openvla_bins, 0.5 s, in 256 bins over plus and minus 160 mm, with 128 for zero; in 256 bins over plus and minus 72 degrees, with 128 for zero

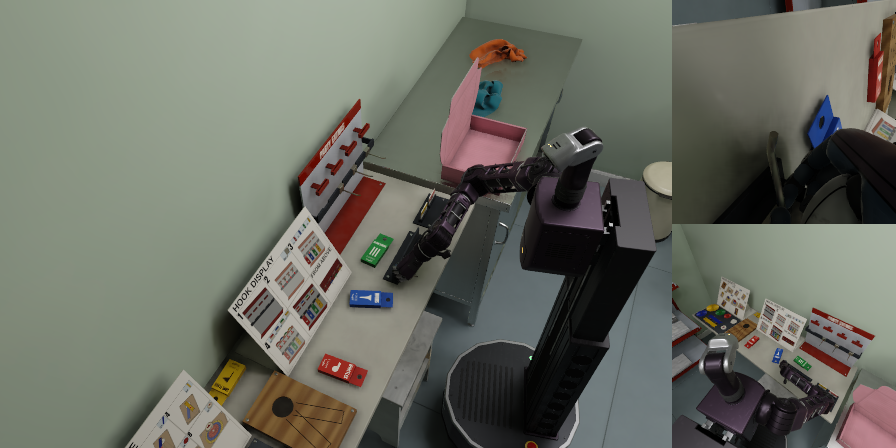R 205 156 1851, -46 13 88, -43 83 -35, 0, tips 15 32 90, 16 46 91, 5 36 59, -8 33 53, -18 33 48. Base. Camera 1527, -6 -66 -75

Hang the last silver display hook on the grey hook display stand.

128 123 122 128 128 128 1 128 128 128 128 128 128 128 128 128 127 129 127 128 129 127 128 128 128
